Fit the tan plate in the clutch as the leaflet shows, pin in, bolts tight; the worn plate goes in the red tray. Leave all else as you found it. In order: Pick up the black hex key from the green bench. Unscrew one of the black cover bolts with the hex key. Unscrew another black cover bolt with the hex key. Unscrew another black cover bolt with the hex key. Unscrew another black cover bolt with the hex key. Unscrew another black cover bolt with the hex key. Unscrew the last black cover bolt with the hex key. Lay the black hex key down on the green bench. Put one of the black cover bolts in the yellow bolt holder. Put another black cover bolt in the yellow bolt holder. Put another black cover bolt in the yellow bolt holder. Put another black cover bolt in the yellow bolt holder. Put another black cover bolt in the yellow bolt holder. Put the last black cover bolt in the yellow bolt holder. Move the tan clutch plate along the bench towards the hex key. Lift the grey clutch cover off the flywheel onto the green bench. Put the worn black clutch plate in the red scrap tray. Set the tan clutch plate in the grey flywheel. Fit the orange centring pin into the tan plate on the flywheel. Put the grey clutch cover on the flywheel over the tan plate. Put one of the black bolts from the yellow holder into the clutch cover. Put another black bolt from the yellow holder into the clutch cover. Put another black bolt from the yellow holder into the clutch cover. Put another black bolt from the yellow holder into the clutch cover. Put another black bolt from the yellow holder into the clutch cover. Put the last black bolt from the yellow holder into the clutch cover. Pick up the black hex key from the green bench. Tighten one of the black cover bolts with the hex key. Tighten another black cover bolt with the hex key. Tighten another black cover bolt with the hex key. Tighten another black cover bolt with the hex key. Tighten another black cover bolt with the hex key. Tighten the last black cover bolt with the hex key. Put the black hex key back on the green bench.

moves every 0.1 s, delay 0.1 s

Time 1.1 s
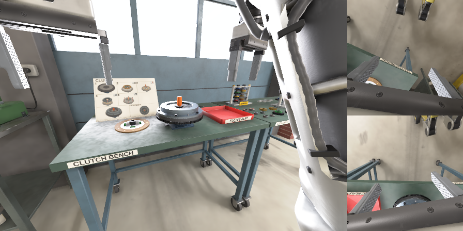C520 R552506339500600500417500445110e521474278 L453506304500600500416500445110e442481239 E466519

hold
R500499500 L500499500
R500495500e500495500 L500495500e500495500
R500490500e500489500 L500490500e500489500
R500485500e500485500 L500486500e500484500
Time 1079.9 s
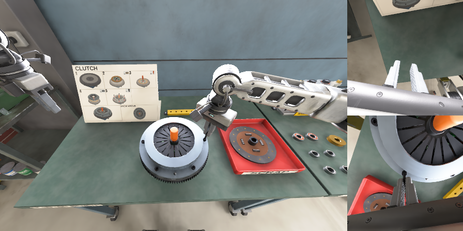C545 R532591314500600500427500568005e600542289 L395569324500600500594500465024e374532257 E500545

R499501500500491500500
R500502501
R500503501
R500504500
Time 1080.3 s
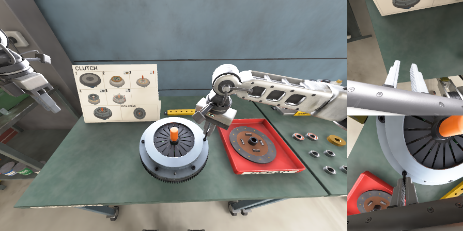C545 R532591314500600500420500560005e600541289 L395569324500600500594500465024e374532257 E500545

hold
hold
R500500499
R500498500500499500500
R500498500500493500500
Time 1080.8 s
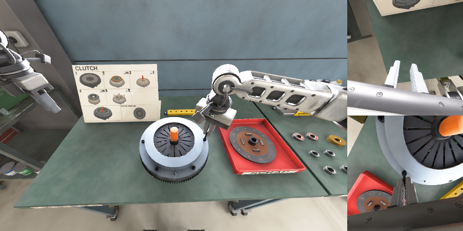C545 R532591314500600500420500560005e600541289 L395569324500600500594500465024e374532257 E500545

R499499500500488500500
R499501500500491500500
R500502501
R500503500
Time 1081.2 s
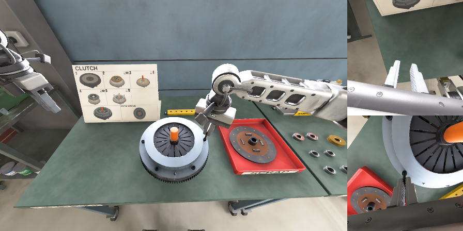C545 R532591314500600500413500550005e599541289 L395569324500600500594500465024e374532257 E500545

R500503500
hold
hold
R501501499499524500500
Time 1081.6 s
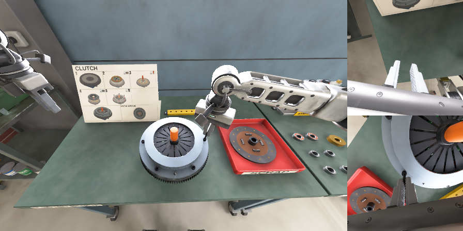C545 R532592314500600500413500550005e599541289 L395569324500600500594500465024e374532257 E500545

R502501498499547500500
R502501497500555500500
R501501496500556500500
R500501496500556500500
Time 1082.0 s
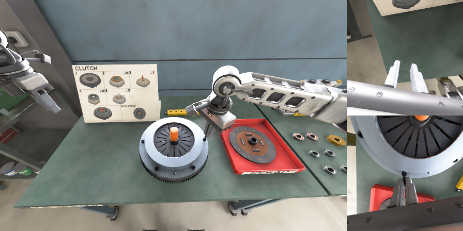C545 R533592313500600500473500596005e600543288 L395569324500600500594500465024e374532257 E500545

R499501496499556500500
R498501496499556501500
R498501497500556501500
R497500497500556500500
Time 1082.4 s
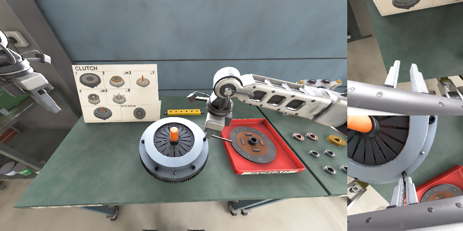C545 R533592312500600500554500584005e600545288 L395569324500600500594500465024e374532257 E500545

R496500498500556500500
R496500499500556501500e498501501
R496500499500556501500
R496500500500556500500
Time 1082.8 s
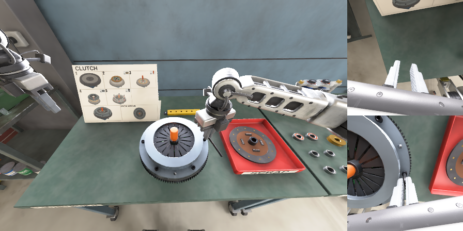C545 R531592311500600500599500515005e599546288 L395569324500600500594500465024e374532257 E500545

R496500501500556500500
R496500502500556501500
R496500502500556501500
R497500503500556500500
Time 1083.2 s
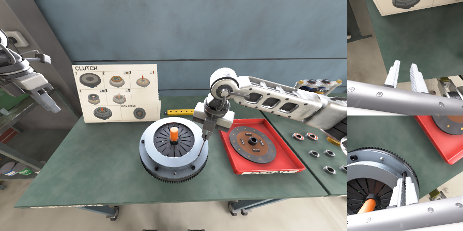C545 R530592311500600500583500445005e598548289 L395569324500600500594500465024e374532257 E500545

R497499503500552500500
R498496502500531500500
R499492501501504500500
R500493499501475501500
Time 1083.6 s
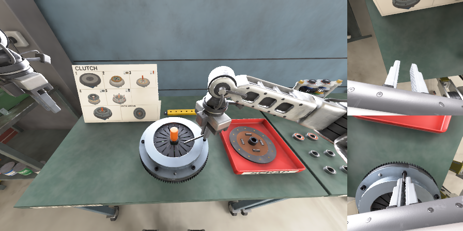C545 R529591312500600500541500409005e596549289 L395569324500600500594500465024e374532257 E500545

R502498497500452500500
R504501498500443500500
R503500498500442500500
R503500498500442500500
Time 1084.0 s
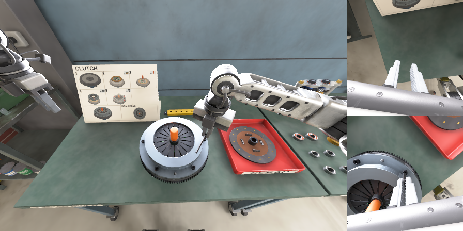C545 R530590311500600500594500465005e598547289 L395569324500600500594500465024e374532257 E500545

R504500499500442500500
R504500500500442500500
R503500501500441500500e504492499
R503501502500441500500
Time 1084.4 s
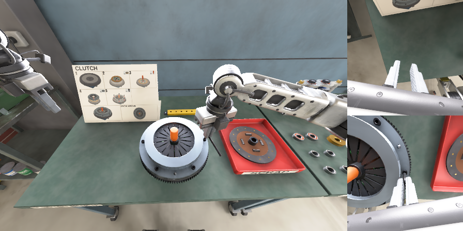C545 R532590311500600500587500550005e599545288 L395569324500600500594500465024e374532257 E500545

R503501503500442500500
R502500503500442500500
R501500503500442500500
R501500503500441500500
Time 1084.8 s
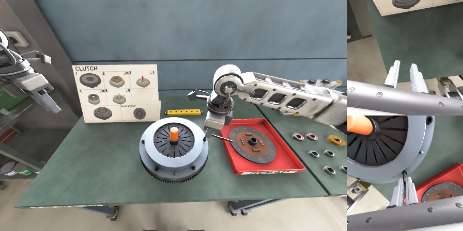C545 R533591312500600500517500599005e600544288 L395569324500600500594500465024e374532257 E500545

R500500504500441501500
R499500504500442501500
R498501503500442500500
R497501502501441500500
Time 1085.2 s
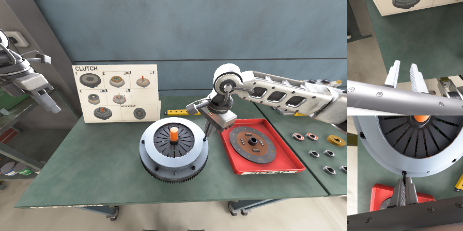C545 R532591314500600500434500575005e599543289 L395569324500600500594500465024e374532257 E500545

R497500502501441500500
R497499502500442500500
R497500501500442500500e497494503
R497501500500441500500
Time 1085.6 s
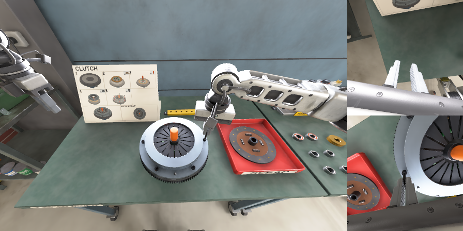C545 R531591314500600500400500508005e599542289 L395569324500600500594500465024e374532257 E500545

R497500499500441500500
R497500498500442500500
R497500498501446500500
R498500498501466500500
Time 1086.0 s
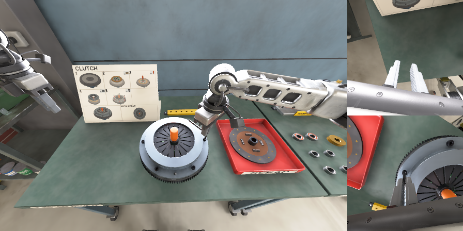C545 R530591314500600500437500422005e598540290 L395569324500600500594500465024e374532257 E500545

R500500499500488500500
R500500500
hold
hold
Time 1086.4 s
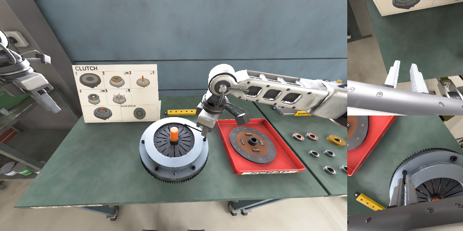C545 R530591314500600500446500416005e598540290 L395569324500600500594500465024e374532257 E500545

R500502500500502500500
R500503500500503500500
R500503501500505500500
R500503501500505500500
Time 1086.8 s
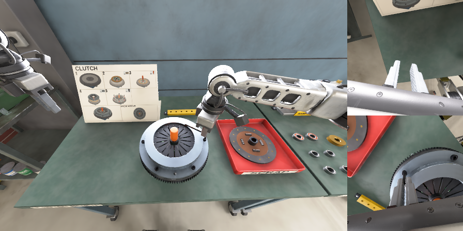C545 R530592314500600500442500419005e597540290 L395569324500600500594500465024e374532257 E500545

R500502501500503500500
hold
hold
R501500501500524500500
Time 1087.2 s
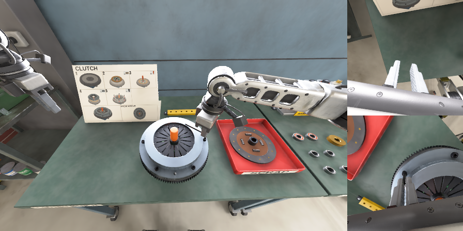C545 R530592314500600500440500420005e597541291 L395569324500600500594500465024e374532257 E500545

R502500502500549500500
R503500502500557500500
R503500501501558500500
R503500500501558500500
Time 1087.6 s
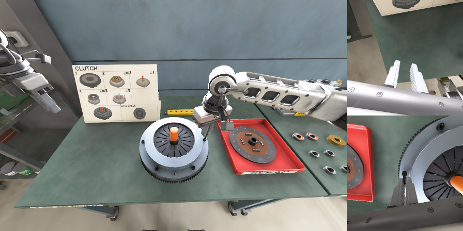C545 R531592314500600500401500487005e598542290 L395569324500600500594500465024e374532257 E500545

R503501499500558500500e503500498
R503501499499558501500
R503500498500557500500
R502500497500557500500
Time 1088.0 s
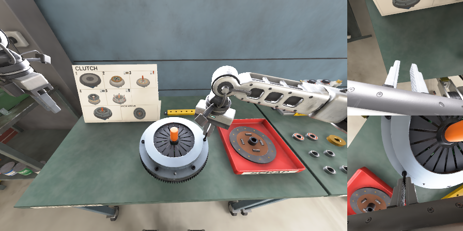C545 R532592314500600500426500568005e599543289 L395569324500600500594500465024e374532257 E500545

R501500497500558500500
R500500497500558500500
R500500497500558501500
R499500497500558501500
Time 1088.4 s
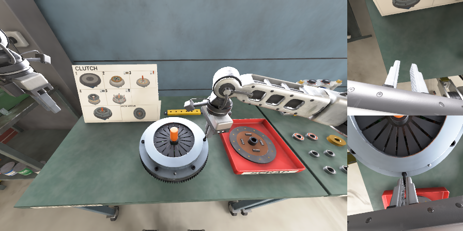C545 R533592313500600500505500600005e600545288 L395569324500600500594500465024e374532257 E500545

R498500497500558501500
R497500497500558500500
R496500498500558500500
R496500499500558501500
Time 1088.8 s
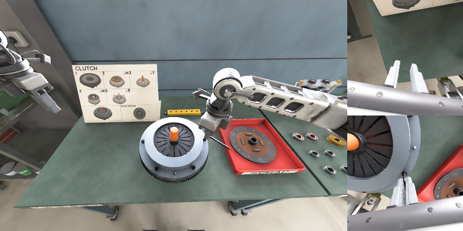C545 R532592311501600500580499560005e599547288 L395569324500600500594500465024e374532257 E500545

R496500499500558501500
R495500500500558500500e497502502
R495500501500558500500
R496500502500558501500
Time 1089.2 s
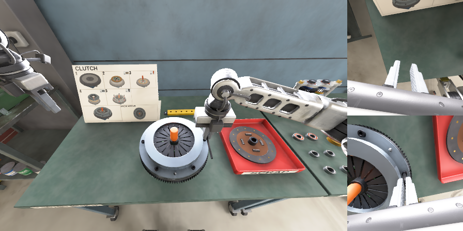C545 R531593311501600500599499488005e598549288 L395569324500600500594500465024e374532257 E500545

R496500503500558501500
R497500503500558500500
R497500503501553500500
R498496502501532500500
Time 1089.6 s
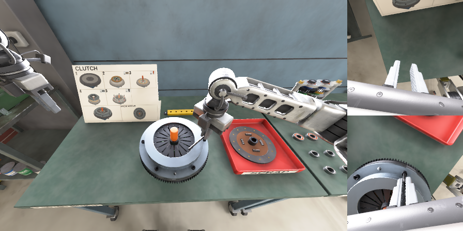C545 R530593312500600500547500412005e596552289 L395569324500600500594500465024e374532257 E500545

R499492501500505500500e502488503
R501493499500475501500e506483501
R503498498500452500500e506489499
R503501498500443500500
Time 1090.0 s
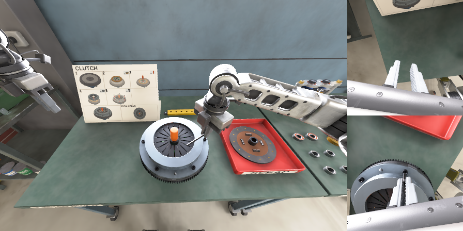C545 R530590312500600500570500429005e597547289 L395569324500600500594500465024e374532257 E500545

R502501498500442500500
R503500498500442500500
R504500499500442500500
R504500501500442500500
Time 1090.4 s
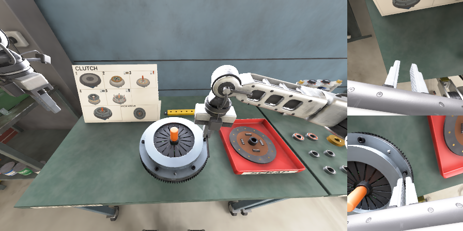C545 R531591311500600500600500509005e599545289 L395569324500600500594500465024e374532257 E500545

R503500501500442500500
R503500502500441500500
R503501502500441500500e504492499
R502501503500442500500
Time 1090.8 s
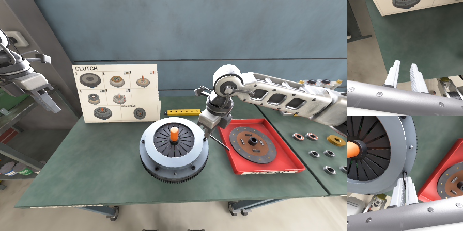C545 R532591312500600500556500583005e600543288 L395569324500600500594500465024e374532257 E500545

R501500503500442501500
R500500504500441501500
R500500504501441500500
R499500503501442500500
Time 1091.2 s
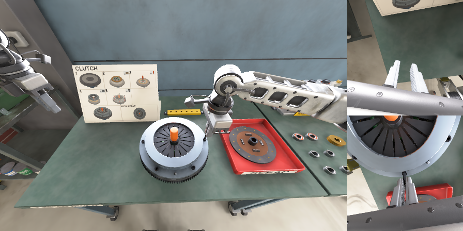C545 R533591313500600500472500596005e600542288 L395569324500600500594500465024e374532257 E500545

R498500503500442500500
R498500503500441500500
R497500502500441500500
R497500501500442500500
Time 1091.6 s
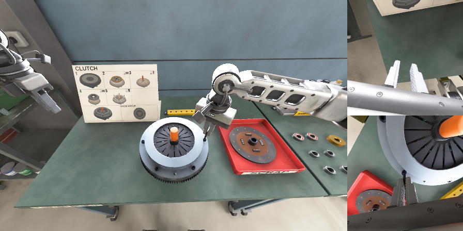C545 R532591314500600500408500539005e599541289 L395569324500600500594500465024e374532257 E500545

R496500500500442500500
R496501500501441500500
R497501499501441500500
R497500498500442500500e498495502
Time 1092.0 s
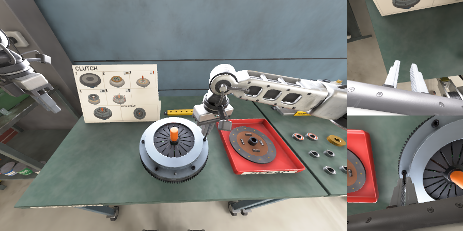C545 R530591314500600500412500453005e598540290 L395569324500600500594500465024e374532257 E500545

R498500498500446500500
R499500499500466500500
R500500499500488500500
hold
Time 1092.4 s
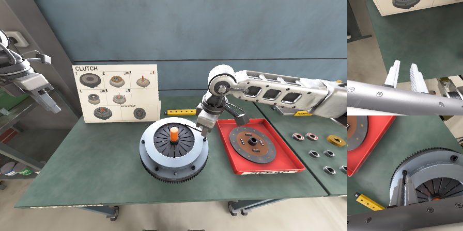C545 R530591314500600500447500415005e598539291 L395569324500600500594500465024e374532257 E500545

hold
hold
R500501501500502500500
R500503501500504500500
R500504500500505500500
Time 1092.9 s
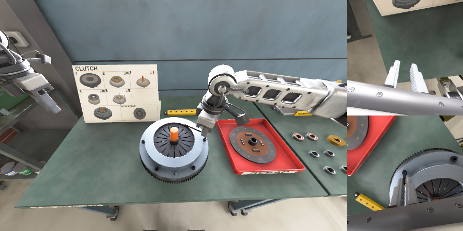C545 R530592314500600500445500417005e598540291 L395569324500600500594500465024e374532257 E500545

R500503500500509500500
R501502501500527500500
R502501502500547500500
R503501502500556500500
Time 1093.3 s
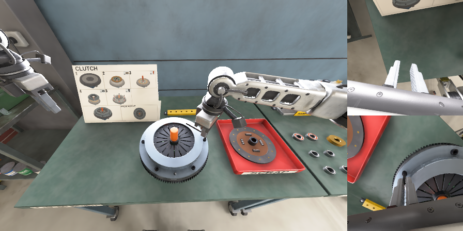C545 R530593314500600500422500437005e598541290 L395569324500600500594500465024e374532257 E500545

R503501501500558500500
R503501500500558500500
R503500499500558500500
R503500499500558500500e503500498
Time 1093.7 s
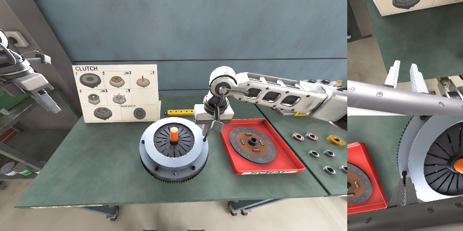C545 R532593314500600500402500519005e599542289 L395569324500600500594500465024e374532257 E500545

R502500498500558500500
R501500498500558500500
R501500497500558501500
R500500497500558501500
